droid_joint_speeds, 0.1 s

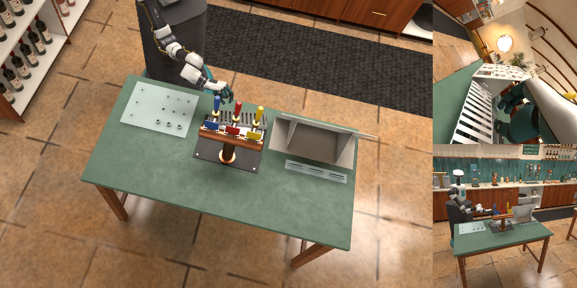R joints 35 -3 91 35 -57 -61, 695 -106 107, 68 9 -73, 45 74 50, 18, tips 15 31 124, 24 64 125, 6 64 125, -10 41 66, -21 39 60. Torso joints 293. Base. Camera 1425 -761 1552, -35 30 -89, 56 83 6

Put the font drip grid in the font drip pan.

[0.04, -0.01, -0.09, 0.00, 0.03, -0.02, 0.82, 0.000, 0.000, 0.000, 0.000, 0.000, 0.000, 0.000, 0.000, 0.000, 0.000, 0.000, 0.000, 0.000, 0.000, 0.000, 0.000, -0.005, -0.004, -0.01]
